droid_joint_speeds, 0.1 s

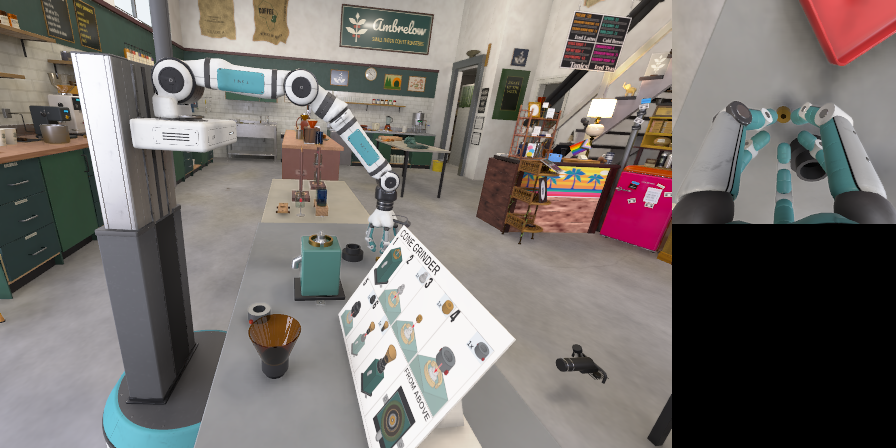R joints -4 83 55 0 42 -166, 718 51 61, 0 0 -100, -99 17 0, 37, tips 0 -26 146, 25 -8 146, 15 21 147, -16 22 146, -25 -8 146. Torso joints 871. Base. Camera 497 -1013 521, 5 94 -33, 100 -3 6

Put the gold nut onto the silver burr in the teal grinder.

[0.00, 0.07, -0.08, 0.00, 0.01, 0.00, 0.76, 0.000, 0.000, 0.000, 0.000, 0.000, 0.000, 0.000, 0.000, 0.000, 0.000, 0.000, 0.000, 0.000, 0.000, 0.000, 0.000, 0.000, 0.000, 0.00]
